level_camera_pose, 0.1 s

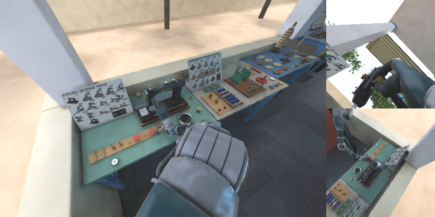R -61 611 553, -44 0 90, -19 -98 -10, 18, tips 14 30 124, 23 61 125, 6 63 124, -10 43 56, -22 42 51. Base. Head -57 50. Camera 796, 0 77 64, 100 0 0
R485653388456500590481402490018t500500500i500500500m500500500r500500500l500500500 B500500500 E500500

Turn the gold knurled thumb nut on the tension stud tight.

R486653388456500590469406485004t499500500i500500499m500501500l501500500
